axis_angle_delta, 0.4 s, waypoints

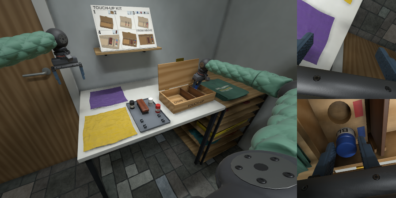R 657 -915 59, 21 -3 -98, 16 99 0, 40. L 904 -66 247, 0 0 -100, 0 100 0, 110. Base. Head -35 32. Camera 135 -59 522, 69 -48 -54, -57 -82 0

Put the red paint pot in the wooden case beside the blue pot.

right position: -0.1 1.8 6.3; rotation: -0.43 -0.90 -0.05 0.1
left position: 0.0 0.0 0.0
base: 0.0 0.0 0.0
head: 0.1 0.0
